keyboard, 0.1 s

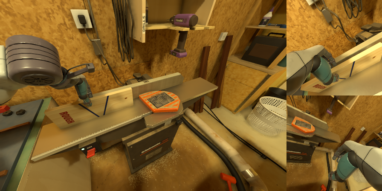R 502 223 110, 1 100 0, 0 0 100, 50, tips 21 23 154, 30 93 155, 6 94 154. L -256 302 330, 6 100 3, 44 0 -90, 30, tips 21 -33 153, 30 -83 154, 5 -83 154. Base. Head 0 40. Camera 1258, 0 64 77, 100 0 0

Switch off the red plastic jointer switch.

L> d1 f4 j1 x1
